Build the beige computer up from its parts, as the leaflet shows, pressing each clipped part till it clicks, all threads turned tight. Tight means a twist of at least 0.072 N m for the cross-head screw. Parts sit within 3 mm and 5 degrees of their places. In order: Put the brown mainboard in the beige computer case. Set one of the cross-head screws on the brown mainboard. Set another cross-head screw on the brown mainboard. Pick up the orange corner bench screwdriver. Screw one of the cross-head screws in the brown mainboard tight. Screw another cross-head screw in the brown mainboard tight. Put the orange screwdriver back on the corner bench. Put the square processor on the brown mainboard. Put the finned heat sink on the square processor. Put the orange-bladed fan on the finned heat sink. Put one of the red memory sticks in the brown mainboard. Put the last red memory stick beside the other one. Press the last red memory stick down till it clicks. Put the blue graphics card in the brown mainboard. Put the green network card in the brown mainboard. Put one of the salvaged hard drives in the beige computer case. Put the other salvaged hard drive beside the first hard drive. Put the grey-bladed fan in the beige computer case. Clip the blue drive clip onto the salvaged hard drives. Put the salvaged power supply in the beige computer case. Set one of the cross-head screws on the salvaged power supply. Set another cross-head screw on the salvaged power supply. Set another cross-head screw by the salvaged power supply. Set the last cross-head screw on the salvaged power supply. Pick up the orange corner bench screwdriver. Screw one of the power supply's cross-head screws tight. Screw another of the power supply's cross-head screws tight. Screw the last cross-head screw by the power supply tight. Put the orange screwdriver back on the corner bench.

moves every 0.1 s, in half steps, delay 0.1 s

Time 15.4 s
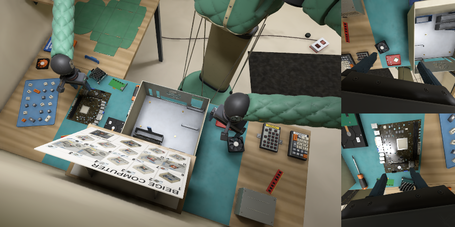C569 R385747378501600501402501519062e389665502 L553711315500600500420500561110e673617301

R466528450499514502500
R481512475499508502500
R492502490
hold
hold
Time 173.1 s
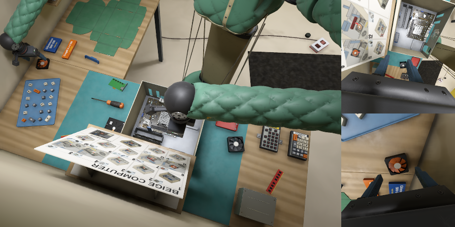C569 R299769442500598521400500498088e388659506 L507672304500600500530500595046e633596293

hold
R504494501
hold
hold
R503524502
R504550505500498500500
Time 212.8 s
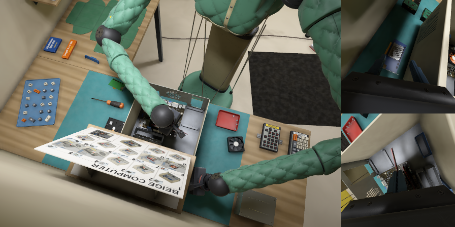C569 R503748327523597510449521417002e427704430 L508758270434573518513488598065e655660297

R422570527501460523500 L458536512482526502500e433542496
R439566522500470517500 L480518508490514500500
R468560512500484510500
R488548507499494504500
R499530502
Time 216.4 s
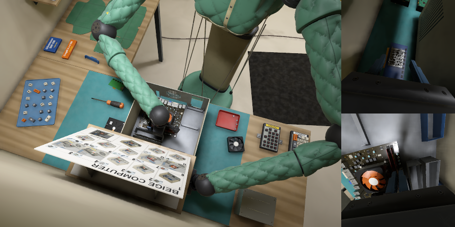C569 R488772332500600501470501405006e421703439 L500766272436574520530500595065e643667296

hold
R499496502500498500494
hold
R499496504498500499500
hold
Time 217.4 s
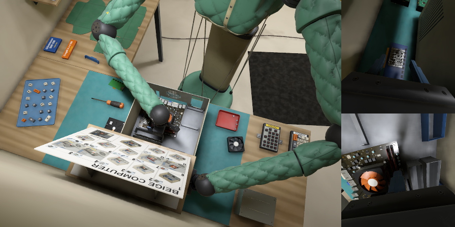C569 R488773332500600500470500405000e421704439 L500766271436574520530500595065e643667296

R499516504
R499520504
R499524504
R499526504
hold
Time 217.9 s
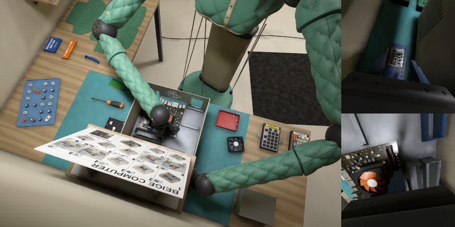C569 R488773332500600499470500404000e421704439 L500765272436574520530500595065e643668296

R501520503
R501512503
R501508503
hold
hold
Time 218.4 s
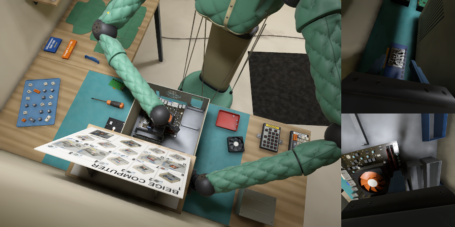C569 R488773332500600500470501404000e422704439 L499766271436574520530499595065e643668296

hold
L482516509
L461538515
R499508502 L450552520498502499500
L453548516
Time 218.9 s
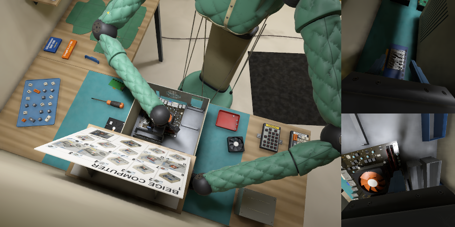C569 R488773332500600500470500404000e421704439 L496770273436574521530499595065e639671296

L460542516e441538506
L468534515e448532506
L476522510e459526506
L487514505e471522507
Le478518504
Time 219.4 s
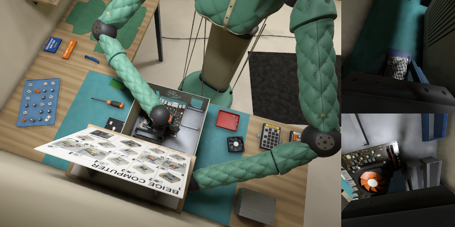C569 R488773332501600500470500404000e421704439 L486781276437574520531500595065e628678297

L498498503
L501498503500500500460
L501496503500500500460
L501498503500500500460
L499496502499500502460
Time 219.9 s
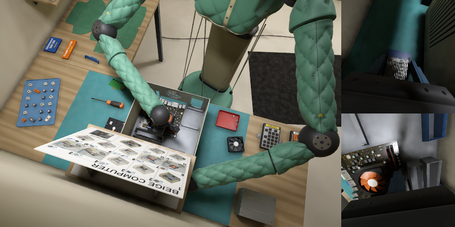C569 R488773332500600500470500404000e421704439 L485782276436574521531500595056e627679297

L499496502500500500490
L499496502500500500490
L498496503499500502490
hold
hold
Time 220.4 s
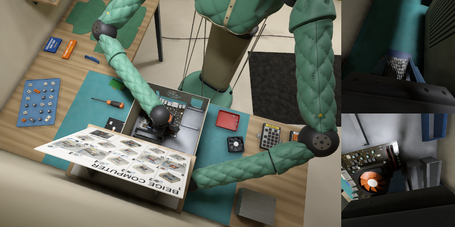C569 R488773332500600500470500404000e421704439 L485782276436574521531500595052e627679297

L501498503
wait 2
R501494503 L509480497
R501480503 L527462489
R501466503498498499500 L557446480e542470495
R502460504497498498500 L582442478
R507458504491492492500 L596440473
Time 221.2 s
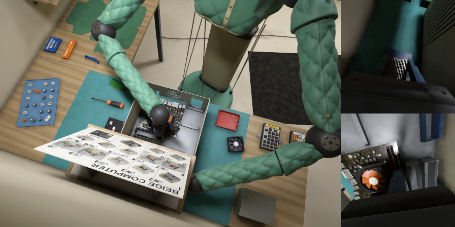C569 R488770332501600500471500404000e421703439 L491776273436574520530500595052e634675296

R513458506484486484500 L600446474
R511460505482482480500 L597446474e566476509
R509460504482482480500 L597444474501498498500
R512460503482482480500 L589434486504496498500
R512460503480480479517 L589422500508492496500
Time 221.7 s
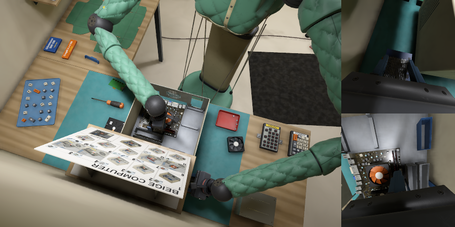C569 R491760333514598488482491402000e416701446 L517762266436574520530500595052e658665299

R515460506482480480500 L576408523511488495500e571446517
R514458505482482480500 L560400543514482493500
R515458506480482479500 L526406568525472488500
R511458505480482479500 L495420589533460484500
R510462507482482480500 L469438595537456481500
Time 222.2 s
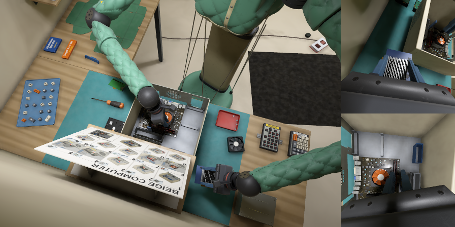C569 R495749333534591476496476403017e412702456 L534740273437575519514487598052e679650304

R511462505483482482500 L460444594538452483500e477470484
R513462506483482482500e497502515 L457446599540450481500
R514460505483484482500e498502513 L460446598540450481500
R514460507483484482500 L459448600540450481500
R514458507482482480500 L458448605540450481500
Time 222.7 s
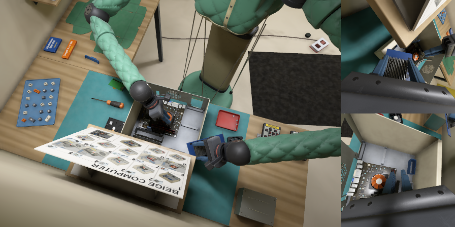C569 R498740334553580470506461408017e410702463 L525726297442579519468456584052e676640302

R513456509482482480500 L455482595538452483500
R513458509482482480500 L460540574533456484500
R513458506482482480500 L461580558529460486500e424536473
R511464505485484483500 L467586545523466487500e428540478
R508472506487488487500 L475568534517476492500e442538485
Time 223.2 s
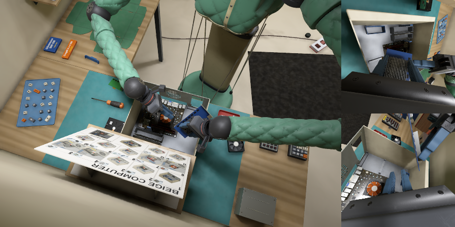C569 R501729335570564468512445417017e411705467 L514729318446582521432443546052e663642297

R506478506491492492500 L487542523511484495500
R504488508 L497516512
hold
hold
L499498504
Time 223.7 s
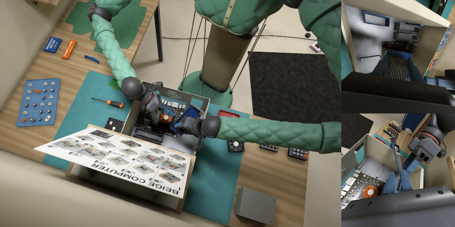C569 R503725336576557469514439422017e411707469 L511740323447582521424443532052e656647295

hold
hold
R517508497
R532518492
R537520491
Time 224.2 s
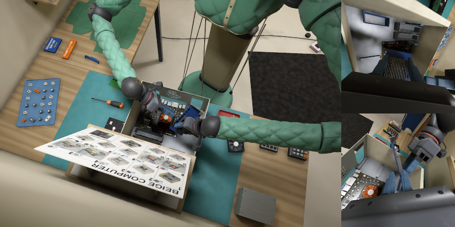C569 R503726335576557469514439422017e412708468 L511740323447582521424443532052e656648295

R529516493
R522514496
R517510497
R508504498498502499500
hold
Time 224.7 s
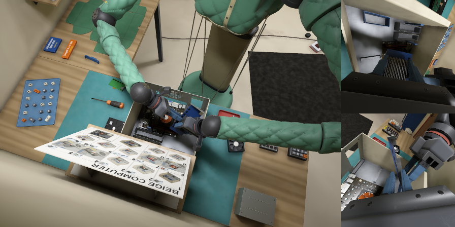C569 R511731333576557469514439422017e416711464 L511740323447582521424443532052e656648295

hold
hold
R501498503500500500483
hold
hold
hold
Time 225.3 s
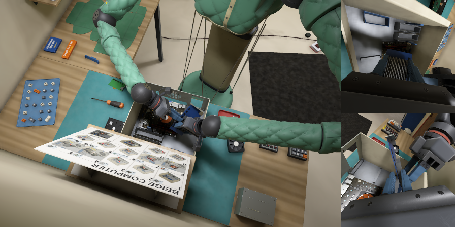C569 R511731332576557468513439422016e416712464 L511740323447582521424443532052e656648295

hold
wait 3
L499498504500500500516
hold
hold
hold
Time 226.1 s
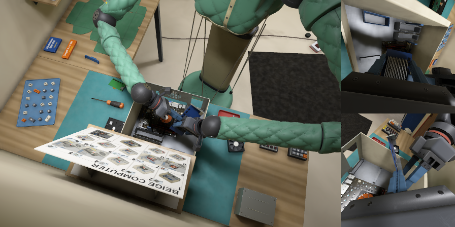C569 R511731332576557469513439422001e416712464 L511740323447582521424443531068e656648295

R499496504 L510482500
L527456492
L539438488
L539434488
R484502516498492513500 L530448491e526474508
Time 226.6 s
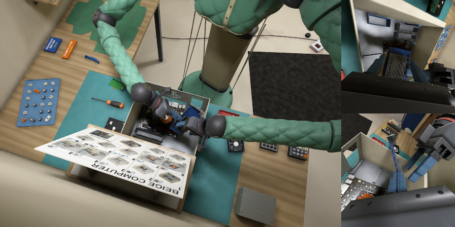C569 R511731332576557469513439422001e416712464 L515733321447582521424443531068e663644297

R455514535494478537500 L517468497e511482502
R430520549492468555500 L507484500
R426524556493464560500e453424487
R425520558495462562500
R425518558498460559500
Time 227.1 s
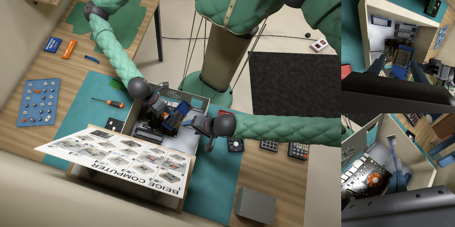C569 R500736341558579479548446431001e408699464 L520725319447582521424443531068e669640299

R424518559502456557500
R425516558506454555500
R426522556509456554500
R429532551510460550500
R447542539507470536500
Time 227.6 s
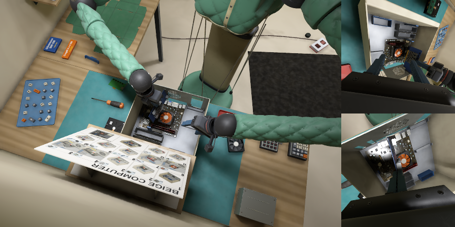C569 R480741355516599495589483457001e400683462 L520725319447582521424443531068e669640299

R475548519505484518500
R494544508
R502526504
R501512506
R499502504
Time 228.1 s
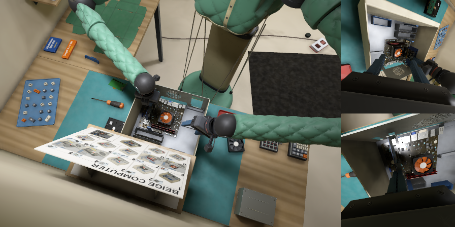C569 R473752360500600500595500470001e400682462 L520725319447582521424443531068e669640299

hold
hold
hold
R502514504
R502530504498502499500
R501530506
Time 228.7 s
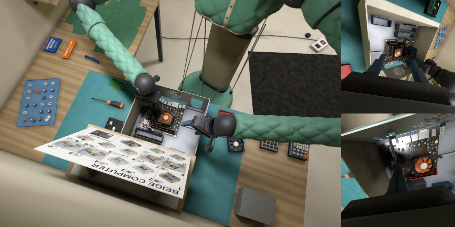C569 R473754360500600500595500470001e400683462 L520725319447582521424443531068e669640299

R499518504
hold
R501500503
R501500503
hold
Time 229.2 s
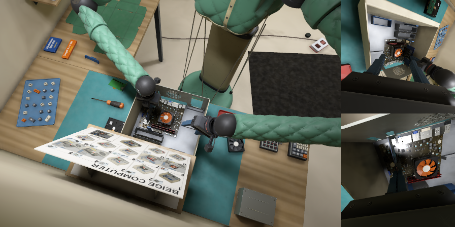C569 R473759360500600500595500469001e401685463 L520725319447582521424443531068e669640299

hold
R501502503
R501504503
R501506503
R501510503
R501512503
R499514502
hold
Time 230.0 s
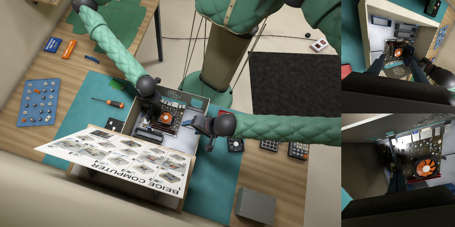C569 R473759360500600499595500469001e401686463 L520725320447582521424443532068e669640299

hold
R499510502
R499508502
hold
hold
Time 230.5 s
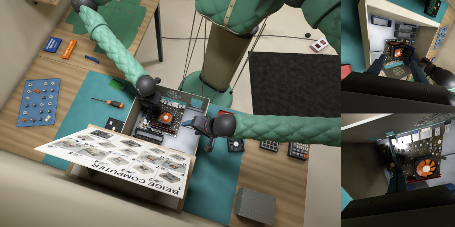C569 R473759360500600499595500469001e401686463 L520726319447582521424443531068e669640299

hold
R501502503
R499496502
R499494502
R501492503
R501492506
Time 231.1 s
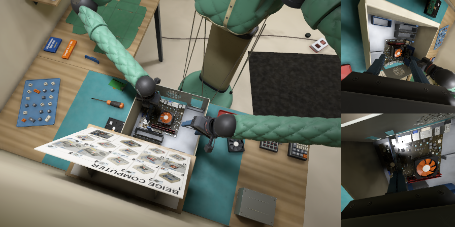C569 R473759360500600500595500469001e401686462 L520726319447582521424443531068e669640299

R501492506
hold
hold
R499502502
R499506502
